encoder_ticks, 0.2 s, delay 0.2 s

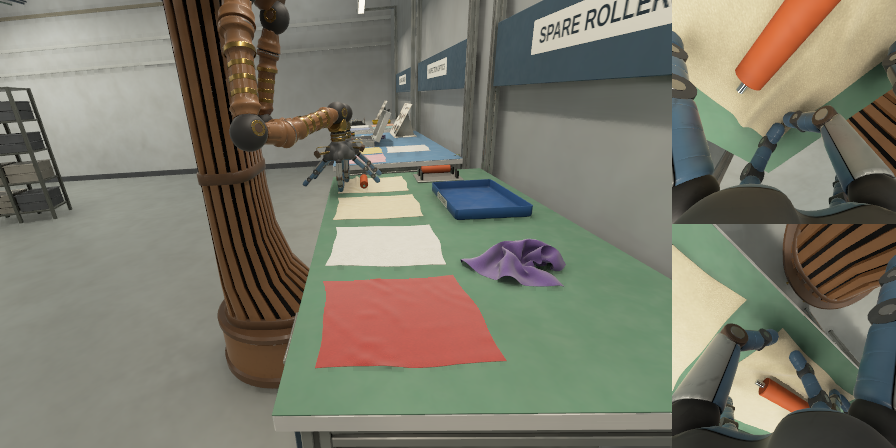R joints -89 -26 38 120 16 -99 -33, 341 -72 847, 0 0 -100, 1 100 0, 30, tips 0 -25 179, 146 0 157, 0 25 179, -146 0 158. L joints -6 -20 -15 119 -5 -100 108, 357 107 836, 0 1 -100, -1 -100 -1, 5, tips 0 12 176, 145 0 158, 0 -12 176, -146 0 158. Torso joints 544. Base. Camera 436 -1435 1186, -9 93 -34, 100 7 -7
1036,1749,2479,3418,2228,923,1674,30,0,-25,179,146,0,157,0,25,179,-146,0,158,1980,1821,1882,3406,1986,911,3278,5,0,12,176,145,0,158,0,-12,176,-146,0,158,544,0,0,2048

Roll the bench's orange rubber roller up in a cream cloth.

1036,1749,2479,3418,2228,922,1674,30,0,-25,179,146,0,157,0,25,179,-145,0,158,1980,1821,1881,3404,1986,912,3279,0,0,6,173,134,0,167,0,-2,170,-133,0,168,544,0,0,2048
